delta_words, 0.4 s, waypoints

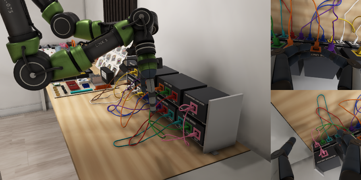R 46 310 741, 9 98 15, -10 -14 98, 112, tips 0 -65 145, 12 64 146, -12 65 147. L 44 329 1082, 8 100 -1, -42 5 91, 25, tips 0 22 130, 12 -20 131, -12 -20 131. Base. Camera 1305, 0 36 93, 100 0 0

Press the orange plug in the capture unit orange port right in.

R right 0 open 1t500500500i500500500m500501500 L right 5 down 25 away 3 tipaway 1 open 1t500500500i500500500m500500500 B500500500
